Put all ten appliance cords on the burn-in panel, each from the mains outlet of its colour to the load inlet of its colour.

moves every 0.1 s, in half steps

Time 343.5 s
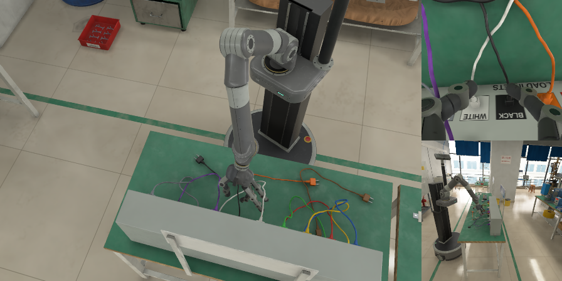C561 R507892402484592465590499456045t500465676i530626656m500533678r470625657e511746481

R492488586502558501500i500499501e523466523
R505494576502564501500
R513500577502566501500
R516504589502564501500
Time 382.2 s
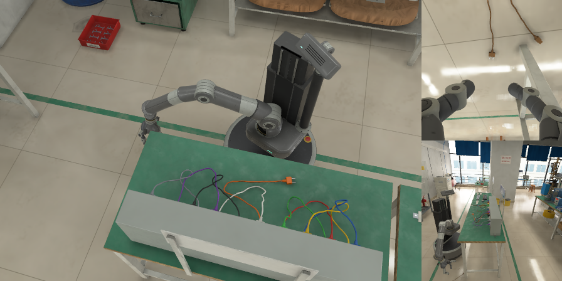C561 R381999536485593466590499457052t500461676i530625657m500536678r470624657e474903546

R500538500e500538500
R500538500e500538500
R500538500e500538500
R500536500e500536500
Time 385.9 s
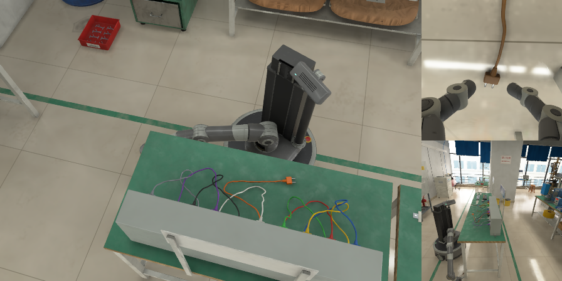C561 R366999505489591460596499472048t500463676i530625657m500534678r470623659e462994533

R497536462499496502500
R498518480499498502500
hold
hold
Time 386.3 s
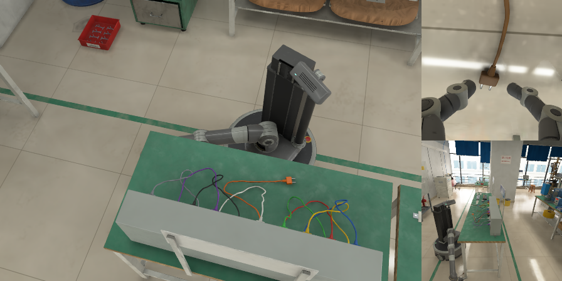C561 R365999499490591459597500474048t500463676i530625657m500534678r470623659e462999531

R500500500
R498502499
R498510495495500502500
R497522492488500502500
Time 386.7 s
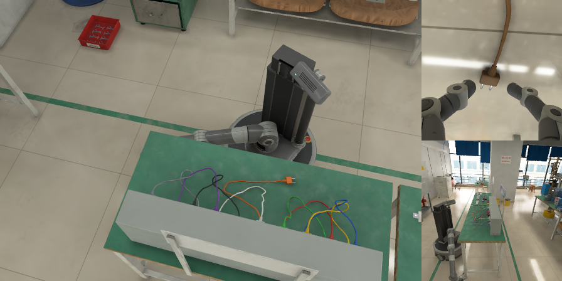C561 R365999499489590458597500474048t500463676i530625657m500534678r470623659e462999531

R495528491488500502500
R497530492490500502500
R496524494
R496520498497500501500
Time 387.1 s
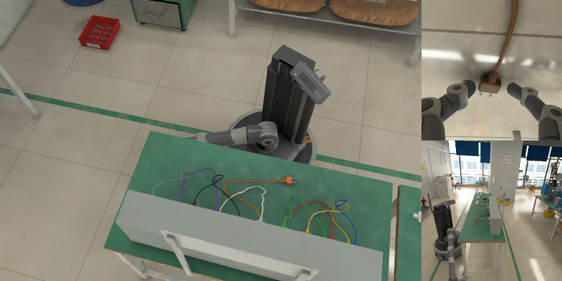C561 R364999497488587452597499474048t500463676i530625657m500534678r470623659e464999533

R499510497
hold
hold
R504504502
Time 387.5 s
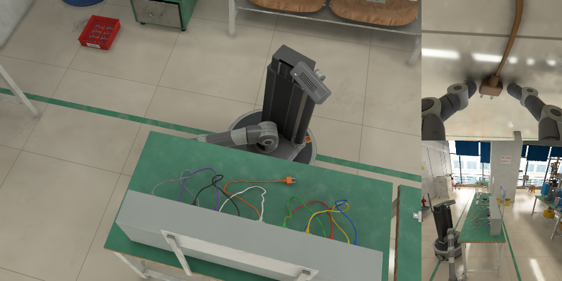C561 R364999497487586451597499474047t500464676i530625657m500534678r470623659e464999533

hold
Rt500499500
hold
Rt500505500m500494500r500502498
hold
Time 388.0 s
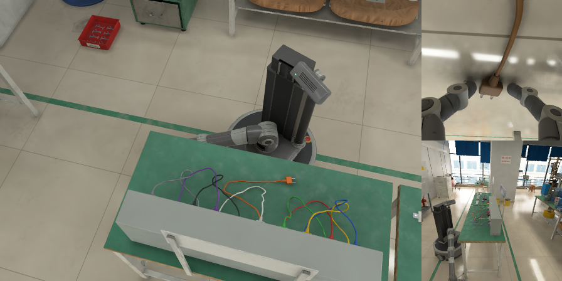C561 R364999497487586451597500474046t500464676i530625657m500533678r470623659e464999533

Rt500505500m500494500
Rt500506500m500494500
Rt500506500m500494500
Rt500506500m500494500
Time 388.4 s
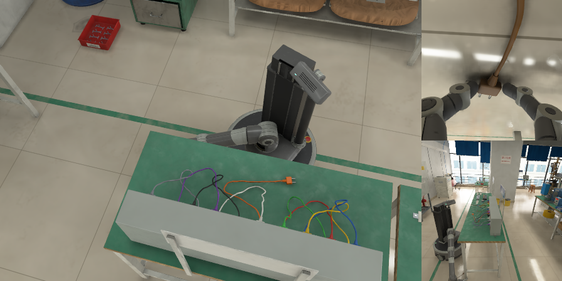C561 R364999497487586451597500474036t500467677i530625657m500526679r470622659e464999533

Rt500508497i500499501m500489496r500502498
Rt500523492i500494505m500469486r500499501
Rt500536484i500493506m500452472r500496504
Rt500539481i500492506m500449468r500493506
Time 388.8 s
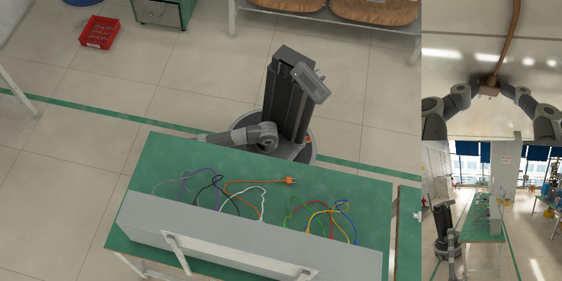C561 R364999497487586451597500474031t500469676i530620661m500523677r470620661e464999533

R504496500t500539482i500492506m500449469r500491507
R504486500i500492506r500492506
R502472505t500536484i500492505m500451472r500494504
R503462512t500531488i500492505m500457478r500494504e489438515
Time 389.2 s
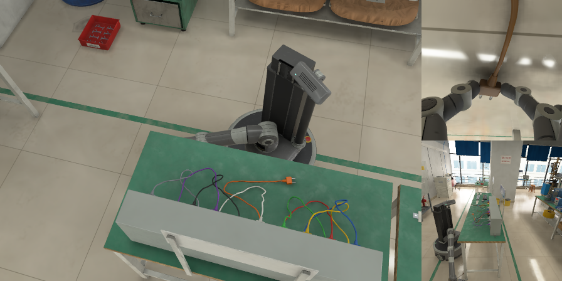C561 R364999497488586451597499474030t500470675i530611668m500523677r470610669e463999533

R505458524t500525491i500492505m500464484r500492505
R507458535t500520494i500492505m500472489r500492505
R508458547t500518494i500492504m500475490r500496502
R508452553i500492504m500474490
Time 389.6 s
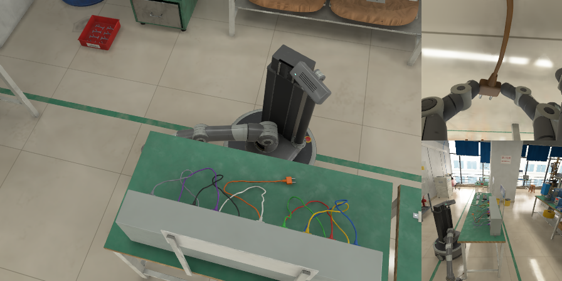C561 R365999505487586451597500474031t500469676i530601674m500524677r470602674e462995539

R509442556
R515432556t500521493i500495502m500472488r500498501
R519422553498500499500t500519494i500497501m500474490
R523412549496498500500t500520493i500499500m500471488e519418543
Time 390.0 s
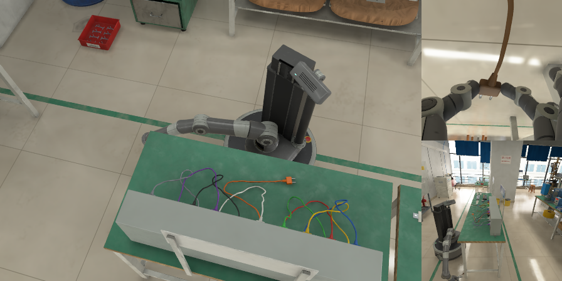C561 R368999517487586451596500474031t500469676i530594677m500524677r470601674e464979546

R527408544494498500500t500524492m500466485
R529406540494496500500t500528489m500461481
R529404534493496501500t500532487m500456477
R529404530493496501500t500535485m500452473
